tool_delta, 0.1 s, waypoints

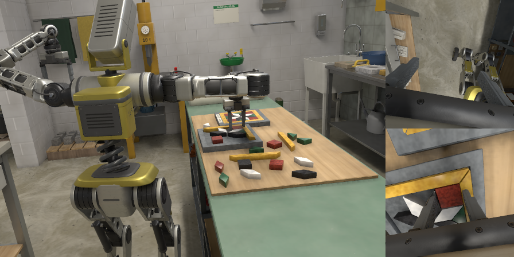R 165 447 1400, 0 100 0, 100 0 8, 48. L -622 189 1462, 0 100 0, 99 0 -11, 110. Base. Camera 1368, -2 31 95, 100 8 0

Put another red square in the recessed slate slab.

R500500493 L500500500 B500500500
